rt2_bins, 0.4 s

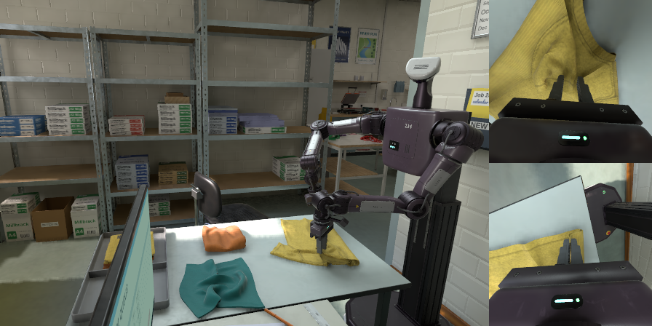R 375 -204 37, -27 7 -96, -93 25 28, 3. L 529 86 31, -11 -8 -99, 82 56 -14, 26. Base. Camera 1134 1093 662, -26 -94 -24, -97 26 2

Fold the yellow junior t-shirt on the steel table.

0 130 128 136 126 121 131 247 128 128 130 128 128 128 195 128 128 128
